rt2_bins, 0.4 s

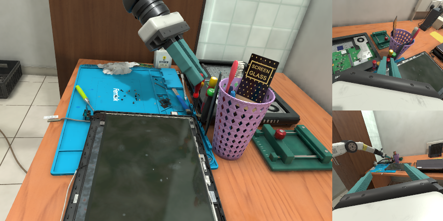R 562 -23 256, 30 95 -7, 95 -30 1, 110. L 804 687 118, 77 11 -62, 14 -99 1, 11. Camera 1041 243 343, -48 69 -54, 77 62 12

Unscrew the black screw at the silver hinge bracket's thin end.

0 128 128 128 128 128 128 0 128 127 123 128 128 129 255
